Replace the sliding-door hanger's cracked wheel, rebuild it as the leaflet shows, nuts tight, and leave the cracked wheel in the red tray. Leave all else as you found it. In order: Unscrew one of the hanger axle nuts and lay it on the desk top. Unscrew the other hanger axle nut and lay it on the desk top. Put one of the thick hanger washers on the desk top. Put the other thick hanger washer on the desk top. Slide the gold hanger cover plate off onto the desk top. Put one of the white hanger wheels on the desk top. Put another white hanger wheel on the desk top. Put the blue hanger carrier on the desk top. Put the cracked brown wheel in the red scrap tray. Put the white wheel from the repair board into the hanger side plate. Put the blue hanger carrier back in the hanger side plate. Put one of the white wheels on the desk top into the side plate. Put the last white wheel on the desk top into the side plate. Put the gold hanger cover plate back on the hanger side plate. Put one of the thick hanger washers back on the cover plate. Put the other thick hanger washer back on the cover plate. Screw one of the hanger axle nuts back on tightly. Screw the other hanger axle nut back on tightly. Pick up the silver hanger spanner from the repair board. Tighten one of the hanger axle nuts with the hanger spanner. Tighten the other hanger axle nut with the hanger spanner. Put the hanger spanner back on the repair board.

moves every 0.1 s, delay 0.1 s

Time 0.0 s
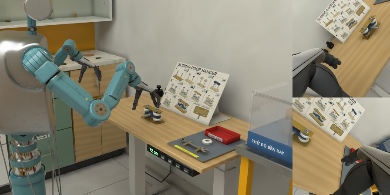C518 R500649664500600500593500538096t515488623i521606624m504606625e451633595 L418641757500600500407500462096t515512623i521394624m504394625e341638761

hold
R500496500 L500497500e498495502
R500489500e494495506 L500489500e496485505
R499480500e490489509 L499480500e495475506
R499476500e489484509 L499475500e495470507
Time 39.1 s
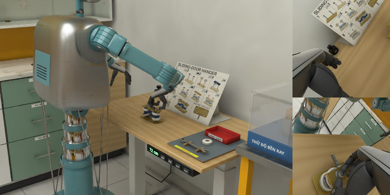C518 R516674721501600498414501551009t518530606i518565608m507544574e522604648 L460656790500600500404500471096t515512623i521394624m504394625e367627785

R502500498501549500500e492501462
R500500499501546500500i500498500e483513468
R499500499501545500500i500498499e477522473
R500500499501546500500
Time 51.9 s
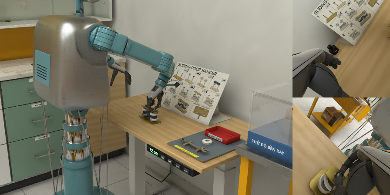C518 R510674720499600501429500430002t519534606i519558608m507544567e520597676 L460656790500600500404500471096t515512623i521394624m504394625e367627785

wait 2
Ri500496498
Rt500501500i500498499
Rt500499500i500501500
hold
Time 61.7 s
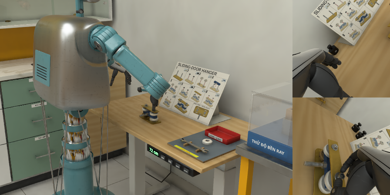C518 R511674720499600498519502598008t518530607i518563608m506543574e511614626 L460656790500600500404500471096t515512623i521394624m504394625e367627785

R500500499500558499500
R500501498500559499500
R499501498500560499500
R498501498499560499500
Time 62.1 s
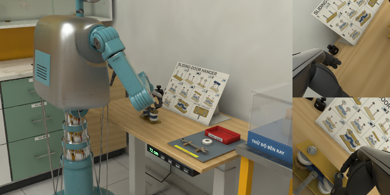C518 R512674720499600500586501552008t518530607i518563608m506543574e494630633 L460656790500600500404500471096t515512623i521394624m504394625e367627785

R497501499498555499500e466517554
R496500500498535499500t500501499
hold
R499500499499502500500
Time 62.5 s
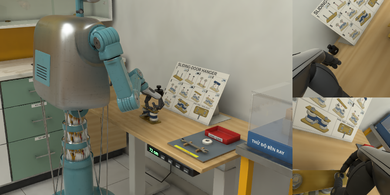C518 R511674719500600500598500481008t518530607i518563608m506543574e479638652 L460656790500600500404500471096t515512623i521394624m504394625e367627785

hold
Rt500502501i500497500
Rt500504501i500495500
Rt500504500i501494499
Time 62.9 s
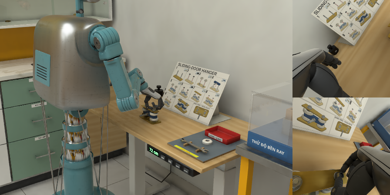C518 R511674719500600500598500479006t518532606i518562608m506543574e479638652 L460656790500600500404500471096t515512623i521394624m504394625e367627785

Rt500502500i501494500
Rt500498500i501495500
Rt500500499i500498499
Rt500503497i500497497m500501498
Rt501505497i501497497m501500497
R500500500500497500500
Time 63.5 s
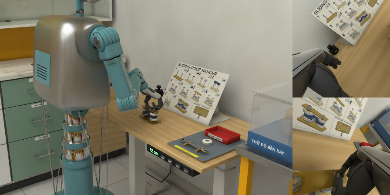C518 R511674719500600500598500480003t517533606i518558608m506543573e479638652 L460656790500600500404500471096t515512623i521394624m504394625e367627785

R501500501500479500500t501505499i501495498m500500497
R502500501500460501500t500504499m500500497
R502500501500451501500m500500497e533483454
R502500501500448501500m500500497
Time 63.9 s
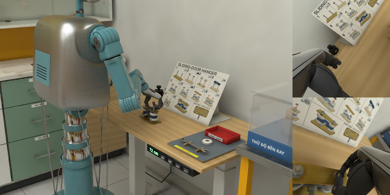C518 R511674719500600499600500509002t518534606i519557608m506543569e484637645 L460656790500600500404500471096t515512623i521394624m504394625e367627785

R501500501501448501500
R501500501501448501500m500500497
R500500501501448501500
R500500502500448501500
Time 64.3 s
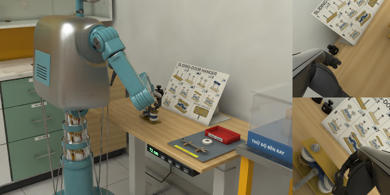C518 R512674720500600499566501575002t517534606i519557608m506543566e499626628 L460656790500600500404500471096t515512623i521394624m504394625e367627785

R500500502500449502500m500501498
R500500501501451502500e536462508
R500500501501454501500
R500500501500456501500
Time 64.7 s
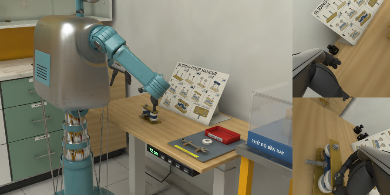C518 R512675720500600499497501600002t517534606i519557608m506544563e514610627 L460656790500600500404500471096t515512623i521394624m504394625e367627785

R499499501500455501500
R499498501500451501500
R498498501500448501500
R498498501500444501500
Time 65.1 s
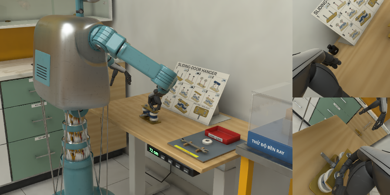C518 R512674721501600499435501576002t517534606i519557608m506544563e521605638 L460656790500600500404500471096t515512623i521394624m504394625e367627785

R498497500500441501500
R497496500500440501500
R498493500500448501500
R499487500499470500500
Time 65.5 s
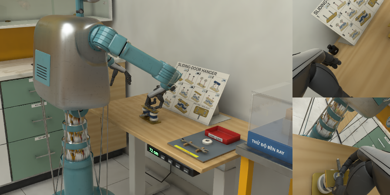C518 R511673721500600500400500502002t517534606i519557608m506544563e521605659 L460656790500600500404500471096t515512623i521394624m504394625e367627785

R500484499499489499500e505490506
R500490499
R500497500
hold
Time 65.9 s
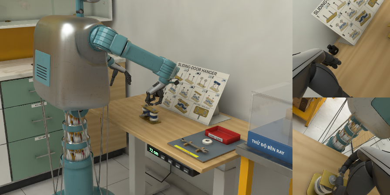C518 R511668721500600500403500475002t517534606i519557608m506544563e522601665 L460656790500600500404500471096t515512623i521394624m504394625e367627785

hold
R498500487500519500500t502505498i501495497m500501499
R497500474500537500500
R497500467500545500500
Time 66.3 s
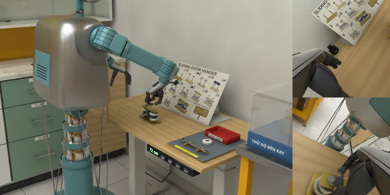C518 R510668719500600499401500485002t518534606i519557608m506545563e523602660 L460656791500600500404500471096t515512623i521394624m504394625e367627786

R496500467500545500500e497493428
R496500468500545500500t500505498
R496500468500545500500
R496502468500545500500
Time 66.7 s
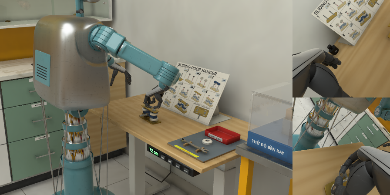C518 R509668706500600499413501548003t519534606i519557607m506545562e522600630 L460656790500600500404500471096t515512623i521394624m504394625e366627785

R496506469500544500500
R496519473501537500500
R497534480501529500500
R498545489501516501500
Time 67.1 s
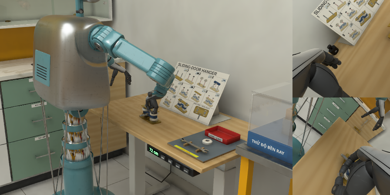C518 R507672693500600499457501590002t518534606i519557607m506545562e515593608 L460656790500600500404500471096t515512623i521394624m504394625e366627785

R499548496
R500537499500501500500
R500522500
R500509500
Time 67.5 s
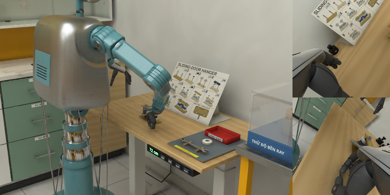C518 R507690690499600499471500596002t518534606i519557607m506545562e512600610 L460656790500600500404500471096t515512623i521394624m504394625e367627785

hold
R500500500
hold
Rt501504498i501496498
Rt500501499i500499499
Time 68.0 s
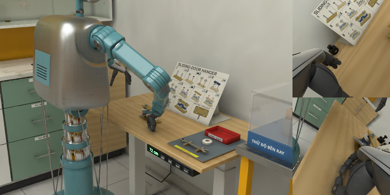C518 R507692690500600499471500596002t518534606i519557607m506545562e512602610 L460656790500600500404500471096t515512623i521394624m504394625e367627785

Rt500499500i500501500
Rt500498500i500501500
Rt500497501i500501500
Rt500497501i500502500
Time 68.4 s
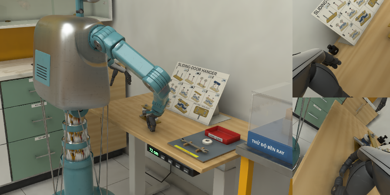C518 R507692690500600499471500596005t518532606i519559608m506545562e512602610 L460656790500600500404500471096t515512623i521394624m504394625e367627785

Rt499495500i499506500m500499502
Rt499497500m500499506
Rt499499500
Rt500501500m500500506
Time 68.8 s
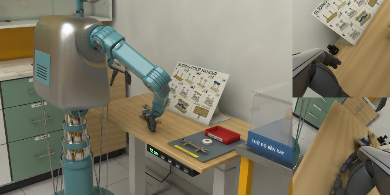C518 R507692690500600499471500596011t517528607i518564608m506544566e512602610 L460656790500600500404500471096t515512623i521394624m504394625e367627785

R500498500m500500506
R500485500
R500471500m500499504
R501465500
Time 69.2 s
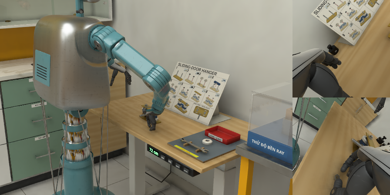C518 R507688690499600499471501596011t518529607i518565608m506544573e512600610 L460656790500600500404500471096t515512623i521394624m504394625e367627785

R500465501m500500501
R499465504500503500500
R499466508500509500500
R497478517499518500500
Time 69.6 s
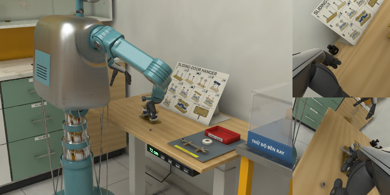C518 R507673691500600499474501597010t518529607i518565608m506544574e513593605 L460656790500600500404500471096t515512623i521394624m504394625e367627785

R496490525499527500500e490526505
R496497532500534500500e484543511
R496499534501539500500
R496499536501541499500
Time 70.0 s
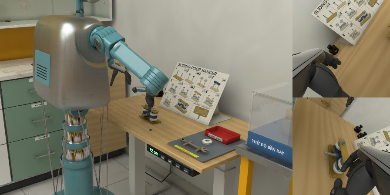C518 R505668702499600498515502599010t518529607i518565608m506544574e509601607 L460656790500600500404500471096t515512623i521394624m504394625e367627785

R496500536500542499500
R496500536500541499500
R495501537500541499500
R494501537499541499500
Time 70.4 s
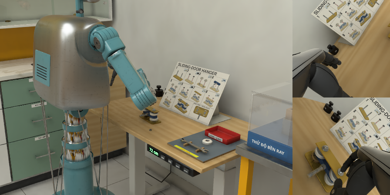C518 R504668717499600500569501573010t518529607i518565608m506544574e498624623 L460656790500600500404500471096t515512623i521394624m504394625e367627785

R494501536499540499500e467528571
R494502536499540499500e473515571
R494503537499540499500e475505571
R494502528499529500500
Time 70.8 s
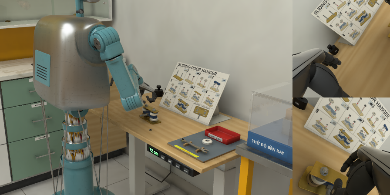C518 R502668732499600500598501521010t518529607i518565608m506544574e484637652 L460656790500600500404500471096t515512623i521394624m504394625e367627785

R496500513500513500500
hold
hold
hold
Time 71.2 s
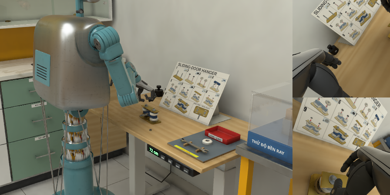C518 R501669737499600500600501501010t518529607i518565608m506544574e478637665 L460656790500600500404500471096t515512623i521394624m504394625e367627785

hold
R500508500500500499500i500499500
R500515500t500503499i500497499m500500499
R500515500t500501500i500499500m500500501
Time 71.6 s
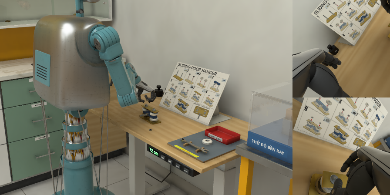C518 R501671737500600500600500502010t518529607i518565608m506544574e478637665 L460656790500600500404500471096t515512623i521394624m504394625e367627785

R500510500t500502499i500498499m499500500
R500506500t500500501i500500501m500500501
Rt500500501
Rt500499500
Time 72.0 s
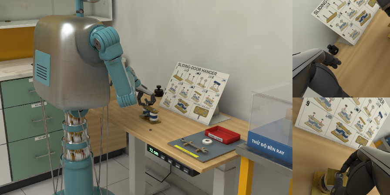C518 R501675737500600500600500502007t518531606i518563608m506544574e477637664 L460656790500600500404500471096t515512623i521394624m504394625e367627785

hold
Rt500502500i500496500
Rt500504500i500494499
Ri501494499
Rt500500499i500499499
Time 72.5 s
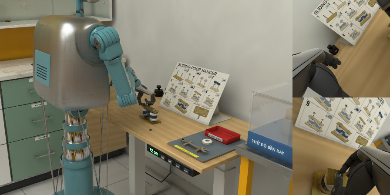C518 R501675737500600500600500502005t517533607i518561609m507544574e477637664 L460656790500600500404500471096t515512623i521394624m504394625e367627785

Rt501501499i501497498m500500498
Rt500501499m500500497
Rt500502499i501496498m500500497
Rm500500497
R500500500500497500500t500502499m500500497
R500500501500478500500m500500497
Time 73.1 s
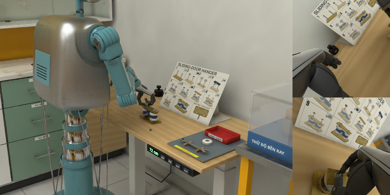C518 R501675737500600500600500502005t518533606i518560608m507544571e477637664 L460656790500600500404500471096t515512623i521394624m504394625e367627785

R501500501500458500500m500500497e531494466
R501499501500448500500m500500497
R501499501500446501500
R501500502500446501500e545476469
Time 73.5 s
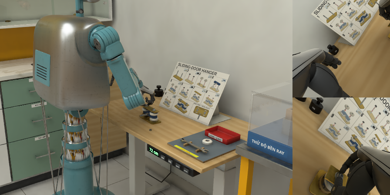C518 R501675738501600499587500550005t519533606i518560608m507544567e488635653 L460656790500600500404500471096t515512623i521394624m504394625e366627785

R501500501500446501500
R501500501500446501500
R501500501500446501500
R501500501500449501500
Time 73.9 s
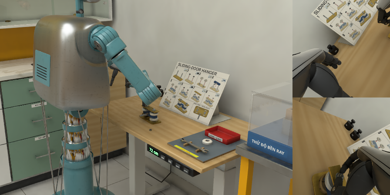C518 R500675738501600499525501597004t519533606i518560608m507544566e506624643 L460656790500600500404500471096t515512623i521394624m504394625e367627785

R502500501500452501500
R502499501500453501500
R502499502500453501500
R501499502500452501500
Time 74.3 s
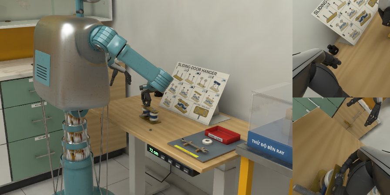C518 R500675738501600499454502589004t519533606i518560608m507544566e518611649 L460656790500600500404500471096t515512623i521394624m504394625e367627786

R500499502500449501500
R499499501499447501500
R498499501499446501500e490489555
R498499500499445501500
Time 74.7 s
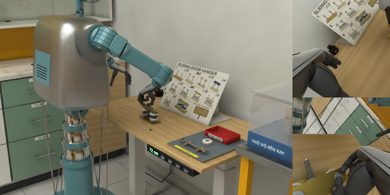C518 R500675739501600500407501536004t519533606i518560608m507544566e518608666 L460656790500600500404500471096t515512623i521394624m504394625e367627785

R498499500499445500500
R498500500499446500500e479485551
R498500500499446500500
R499499499499455500500t499502499
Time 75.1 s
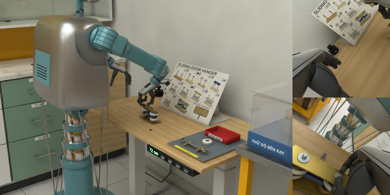C518 R499675739500600500409500459004t519533606i518560608m507544566e511602688 L460656790500600500404500471096t515512623i521394624m504394625e367627785

R499499500499476500500
R500499500
R500499500500499499500
hold
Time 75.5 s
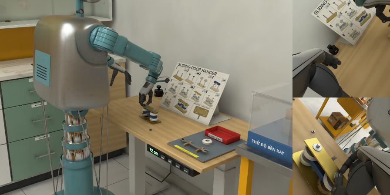C518 R499674738500600500433499426004t518533606i518560608m507544566e505600696 L460656790500600500404500471096t515512623i521394624m504394625e367627786

Rt500502499i500497499
Rt500501500i500499500
Rt500500499i500501500
Rt500499500
Rt500498500i500502500
Rt500497501i500503500
hold
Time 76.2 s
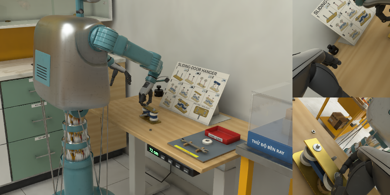C518 R499674738500600500433500426005t518532606i519559607m507544566e506600696 L460656790500600500404500471096t515512623i521394624m504394625e367627785

Rt500498500i500503500m500500501
Rt499500500m500500504
R500500501500509500500i499501500m500500506
R500501501500528500500t500501500i499501500m500500506
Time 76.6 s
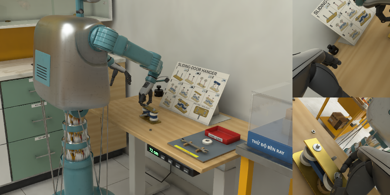C518 R499674738500600500432500427008t518530606i519563607m507544569e506600696 L460656790500600500404500471096t515512623i521394624m504394625e367627785

R501501501500544500500e519506471
R502500501500550500500
R502500501500550500500m500500501
R502500500501550500500
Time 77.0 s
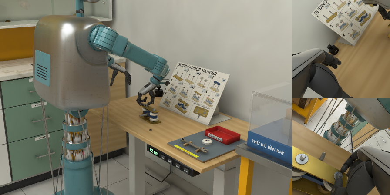C518 R499675739501600499402501480008t518531606i518564607m507543573e512603685 L460656790500600500404500471096t515512623i521394624m504394625e367627785

R502500500501551500500e517506449
R502499499501551500500
R501500499501550500500
R501500500501550500500
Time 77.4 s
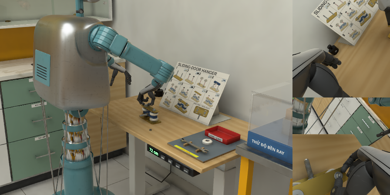C518 R500674739501600499414502551008t518531606i518564607m507543574e519605665 L460656790500600500404500471096t515512623i521394624m504394625e366627785

R500500500501550501500e496512461
R500499499501550501500e480530463
R501499499501541500500e475532472
R502500499501522499500
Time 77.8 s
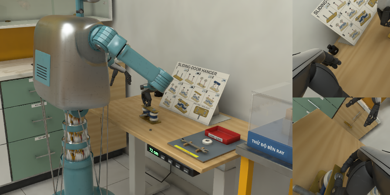C518 R500674739499600499469501595008t518531606i518564607m507543574e517612648 L460656790500600500404500471096t515512623i521394624m504394625e366627785

R501500500501507499500
hold
hold
Rt500505500i501496500
hold
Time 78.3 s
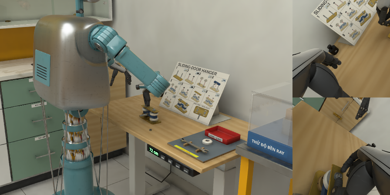C518 R501674739500600500481500598008t518531606i518564607m507543574e513616645 L460656790500600500404500471096t515512623i521394624m504394625e367627785

Ri501495500
Rt500498500i500495500
hold
Ri499500500
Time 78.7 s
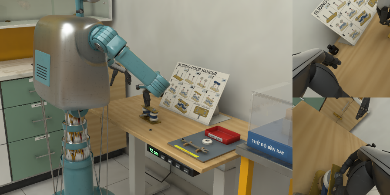C518 R501674739500600500481500598003t518533607i519558608m507543574e513616645 L460656790500600500404500471096t515512623i521394624m504394625e367627785

Rt500502499i500500499
Ri500499499m500500497
R500501500500491500500t500503499i500498499
R499501500500472500500i500497499m500500497
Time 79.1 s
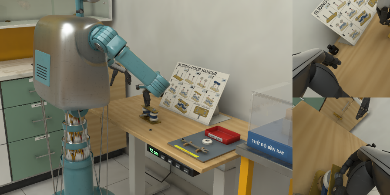C518 R501674739500600500480500598003t518533606i518558607m507544572e513616645 L460656790500600500404500471096t515512623i521394624m504394625e367627785

R499501500500456500500t500502499m500500497
R499500501500449500500m500500497
R498500501500446501500m500500497
R498500500500444501500
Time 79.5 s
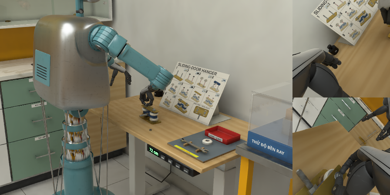C518 R500674739501600500426501567002t518534606i518558607m507544568e518610654 L460656790500600500404500471096t515512623i521394624m504394625e367627785

R498500500500442500500
R497501500499442500500
R497501499499442500500
R498500499499442499500
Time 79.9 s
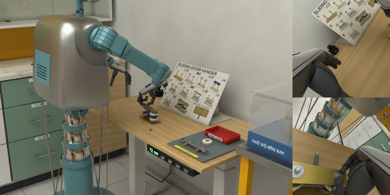C518 R500674739500600501401500489002t518534606i518558607m507544567e514607676 L460656790500600500404500471096t515512623i521394624m504394625e367627785

R498500498499442499500
R498501498499443499500
R499501498499447499500
R499501499499466499500e491493514
